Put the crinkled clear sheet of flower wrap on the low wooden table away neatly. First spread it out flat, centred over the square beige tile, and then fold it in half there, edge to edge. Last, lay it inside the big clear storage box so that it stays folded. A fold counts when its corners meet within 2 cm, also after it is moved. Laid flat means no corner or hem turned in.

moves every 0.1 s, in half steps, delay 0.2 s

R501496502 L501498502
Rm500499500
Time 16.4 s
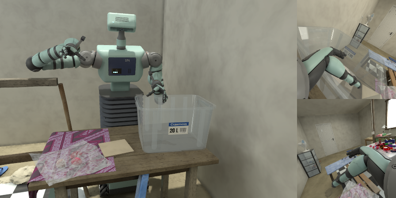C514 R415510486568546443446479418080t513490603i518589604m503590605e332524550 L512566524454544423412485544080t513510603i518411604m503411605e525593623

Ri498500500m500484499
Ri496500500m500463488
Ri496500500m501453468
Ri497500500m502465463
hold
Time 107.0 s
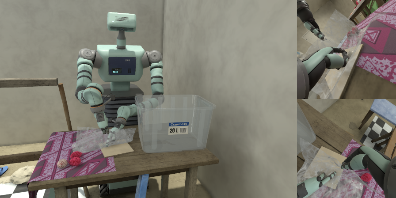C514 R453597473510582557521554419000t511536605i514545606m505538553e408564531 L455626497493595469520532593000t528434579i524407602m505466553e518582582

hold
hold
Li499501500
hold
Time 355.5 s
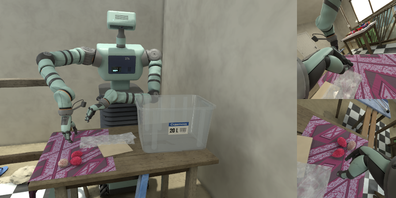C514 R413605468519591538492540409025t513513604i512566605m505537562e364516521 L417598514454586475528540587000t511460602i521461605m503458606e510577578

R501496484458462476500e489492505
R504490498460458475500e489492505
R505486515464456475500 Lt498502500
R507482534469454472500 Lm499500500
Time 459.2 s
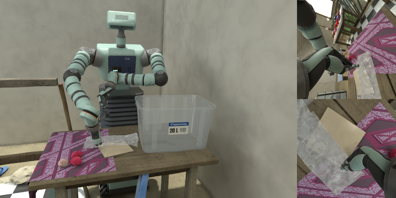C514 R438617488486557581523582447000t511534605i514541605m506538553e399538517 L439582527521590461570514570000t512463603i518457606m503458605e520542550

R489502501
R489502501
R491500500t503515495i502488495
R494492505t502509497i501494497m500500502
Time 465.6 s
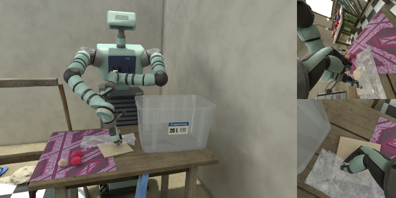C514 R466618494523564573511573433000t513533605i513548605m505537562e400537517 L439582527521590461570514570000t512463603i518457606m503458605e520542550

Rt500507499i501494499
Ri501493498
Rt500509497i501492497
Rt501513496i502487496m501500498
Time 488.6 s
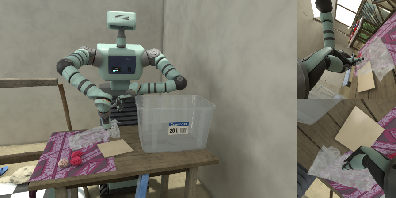C514 R445604509479550584516586452000t508536605i515542605m505537553e393525514 L460587529491581442561550561000t512463604i519457606m504459605e552552569

hold
R501496502
R503492501499502498500
R504488500496506495500
R508480498494514492500 Li500501500
R513472494493520490500
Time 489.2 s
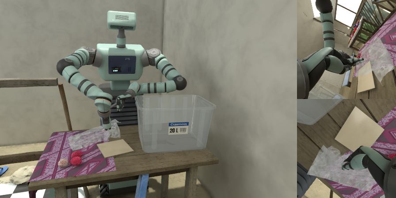C514 R445604509479551584517586452000t508536605i515542605m505537553e392524514 L460587529491581442561551561000t512463603i519458606m504459605e552552569

R521474488492524488500
R531478481491526486500 Lt500499499
R538488473492524488500i502487494
R543500469491520491500 Lm499500500
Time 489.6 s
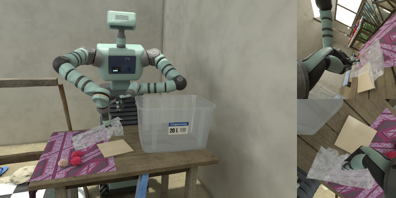C514 R450599507498557582515582444000t508536605i515541605m505537553e387521514 L460587529491581442561551561000t512463603i519457606m504459605e552552569

R545506468491518491500
R542508467493518490500
R532514474494514492500
R522520485496508495500 Lt500499500
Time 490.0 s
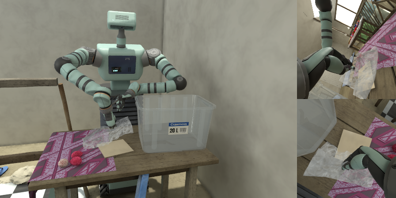C514 R460600499514561578512577438000t508536605i515541605m505537553e392524514 L460587529491581442561551561000t512463602i519457606m503459605e552552569

R514524493496504497500
R508528498 Lm501501499
R504530500
R504530500
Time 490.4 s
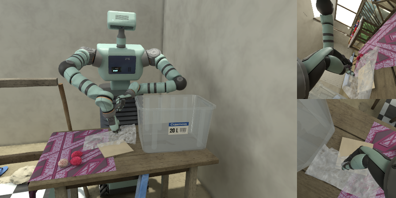C514 R465606496521562576511575435000t508536605i515540605m505537553e396529515 L460587529491581442561551561000t512463603i519457606m503459605e552552569

R505532502
R504530500
R503526501
R503520501
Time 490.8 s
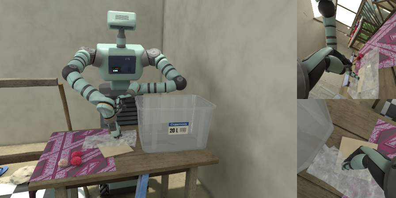C514 R466613495521562576511575435000t508536605i515540605m505537553e400535516 L460587529491581442561551561000t512463603i519457606m504459605e552552569

hold
R499500503
hold
hold
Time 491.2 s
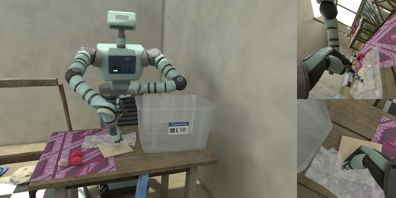C514 R467617495521562576511575435000t508536605i515540605m505537553e401537517 L460587529491581442561551561000t512463603i519457606m504459605e552552569

hold
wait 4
Rt506515495i501489495
Rt505507498i500496498m500500502
Rt504494500i497507501m500499506
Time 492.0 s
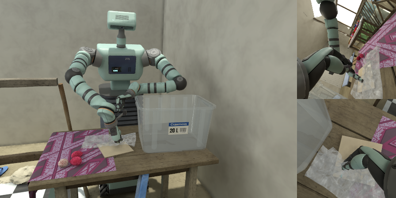C514 R467617495521562575511575435000t508536605i515540605m505537553e401537517 L460587529491581442561551561000t512463603i519457606m504459605e552552569

Rt504489500i495514501m500499508
Rt506486500i496516501 Lm499500500
Rt504489499i497512500m500500504
Rt501495500i499505500
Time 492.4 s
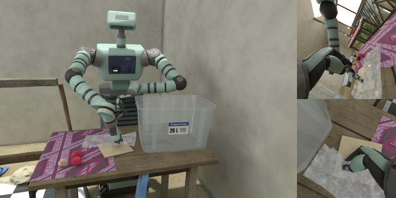C514 R467617495521562575511575435000t511531605i514548605m505536560e401537517 L460587529491581442561551561000t512463603i519457606m504459605e552552569

Ri500501500 Lm501500500
Ri500499500
Li499502499
R499494498i500499500 Lm500501500
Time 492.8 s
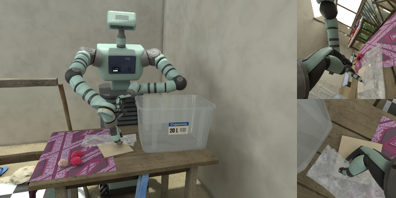C514 R467617495521562575511575435010t513523605i513556605m505536562e401537517 L460587529491581442561551561000t512463603i519457606m503459605e552552569

R502494490497502499500
R504494480
R505496473497502499500
R504496471496502497500
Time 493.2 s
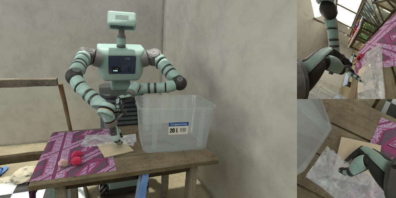C514 R467617493522563575511574434009t513523605i513555605m505536562e402537517 L460587529491581442561551561000t512463603i518457606m503459605e552552569

R506496475
R504496480497500499500
hold
hold
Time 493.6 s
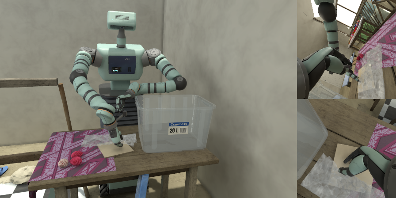C514 R468617486523564574512573433009t513524605i513555605m505536562e408539518 L460587529491581442561551561000t512463603i518457606m503459605e552552569

Lt500500499
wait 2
Lt500499500
R496494502
R490492502499500503500
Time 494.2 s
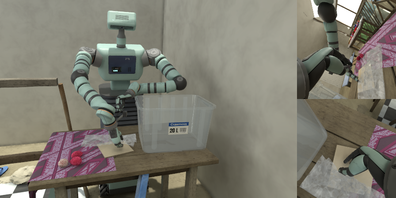C514 R469617486523564573512573433009t513524605i513555605m505536562e408539518 L460587529491581442561551561000t512464602i518457605m503459605e552552569

R484490503500498504500
R475490503503498505500
R469492504503496505500
R465498505501496506500e489492496
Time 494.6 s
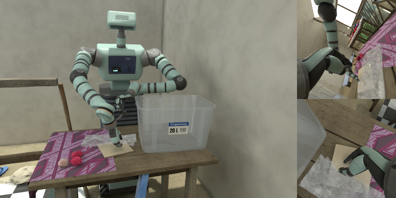C514 R466616486521564574510573433009t513524605i513555605m505536562e406538518 L460587529491581442561551561000t512464603i518457605m503459605e552552569

R466502507501496506500
R475502507
R485500505502498504500
R493498503
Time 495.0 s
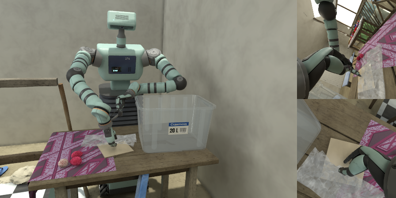C514 R459616487516564575509574434009t513524605i513555605m505536562e402536517 L460587529491581442561551561000t512464603i518457605m503459605e552552569

hold
hold
L496506502501502497500
L489520501503506496500
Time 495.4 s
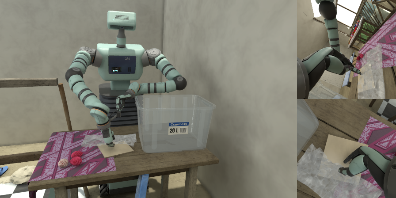C514 R457617487515564575509575434009t513524605i513555605m505536562e402536517 L460587529491581442561551561000t512464603i518457605m503459605e552552569

L479540499506510493500
L474556497508512489500e474496477
L471566494510514489500e467494471
L469568495510516489500
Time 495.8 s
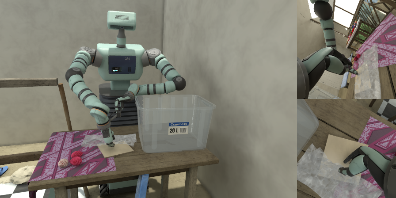C514 R458617487515564575509575434009t513524605i513555605m505536562e402536517 L457592528491583444565547559000t512464603i518457605m503459605e550553568

R499496503501498502500 L474558497509512491500
R500494504504496503500 L480546496506508493500
R503494505507494506500 L487540495505506496500
R502494504511492508500 L489538494504504498500e480506494
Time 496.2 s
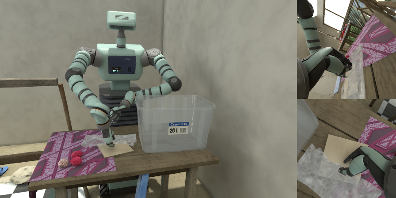C514 R457617487514564576509576435009t513524605i513555605m505536562e403537517 L451609527493587451575537555000t512464603i518457605m503459605e541554563

R503494505508494507500 L490536493
R501494506504496505500 L492536493
R497496512 L493530494
R495496518 L494522496
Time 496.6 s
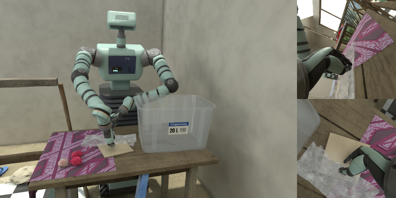C514 R458616487507559580508580440009t513524605i513555605m505536562e410538518 L448618525493588453577535554000t512464603i518457605m503459605e536557563

R494496520501500502500 L496510497
R493496523 Lt501498500i500503499m500501499
R495496522500500500500 L501496502t501494499i499505498m500502499
R496496520 Lt501491497i499507497m500503498
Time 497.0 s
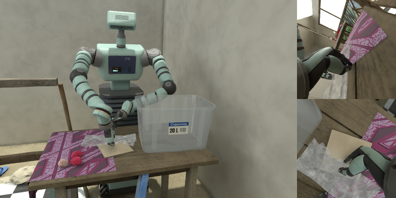C514 R457616490506559581507580441009t513524605i513555605m505536562e407537518 L447623524493588453577535554000t512464603i518457605m503459605e535559564

R497496512 Li499507497
Lt502492497i499507497
hold
R500496504 Lt502492498i498507497m501503499
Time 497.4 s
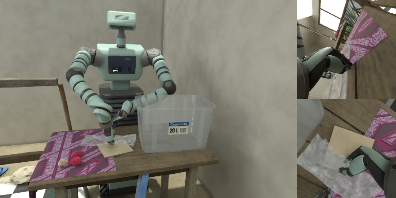C514 R456616494506559581507580441009t513524605i513555605m505536562e403536517 L447622524493588453577535554000t512462603i519458605m503460605e535559564

hold
hold
Li499508497
Lt502492497
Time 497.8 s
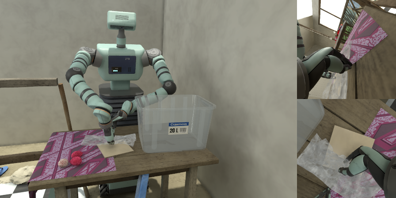C514 R456616494506559581507580441009t513524605i513555605m505536562e402536517 L447622524493588453577535554000t512461603i518457605m504460605e535559564

hold
hold
hold
hold
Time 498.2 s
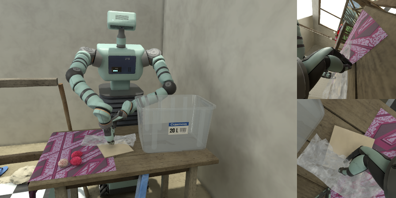C514 R456616494506559581507581441009t513524605i513555605m505536562e402536517 L447622524493588453577535554000t512461603i518457606m504459605e535559564

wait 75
Rt500506500i501495500
hold
Rt500506500i501495500
Rt500506500i500495500
Rt500506500i500495500
Rt500506500i500495500
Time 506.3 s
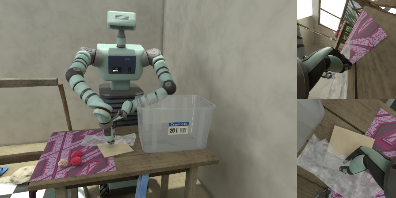C514 R456616494506559581507581441001t513529605i514550606m505536562e402536517 L447622524493588453577535554000t512461603i518457606m504459605e535559564

Rt500506500i501494500
Rt500506499i501494499
Rt500507499i501493498
Rt500507498
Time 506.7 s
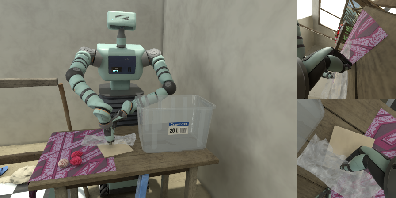C514 R456616494506559581507581441000t513534605i514546606m505536562e402536517 L447622524493588453577535554000t512461603i518457606m504459605e535559564

Rt500511496i501489496m500500498
Rt501514496i503486495m500500497
hold
Ri502486495m500500497
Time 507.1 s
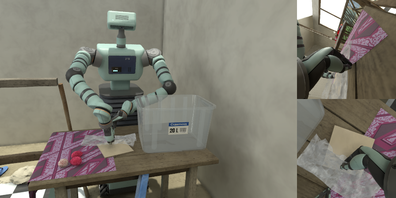C514 R456616494506559581507581441000t513534606i513546606m505536561e402536517 L447622524493588453577535554000t512461603i518457606m504459605e535559564

Rm500500497
hold
Rm500500497
hold
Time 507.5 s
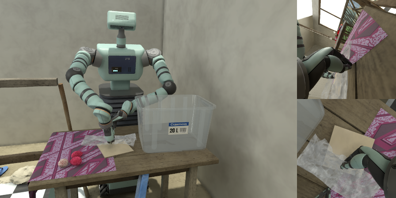C514 R456616494506559581507581441000t512536606i513547606m505537558e402536517 L447622524493588453577535554000t512461603i518457606m504459605e535559564

hold
Rm500500498
Rm500500498
Rm500500498
Rm500500498
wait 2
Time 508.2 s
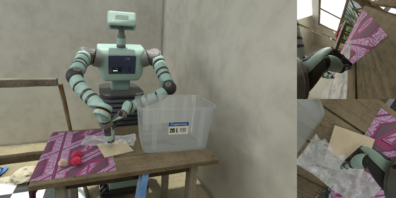C514 R456616494506559581507581441000t512536606i513547606m505537554e402536517 L447622524493588453577535554000t512461603i518457606m504459605e535559564

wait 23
L501488506
L502474510i499508497
L506454517t502493497m500503498e515478491
L508438523498498501500t502494498i499507497e522474490
L513424523496492502500e525480497
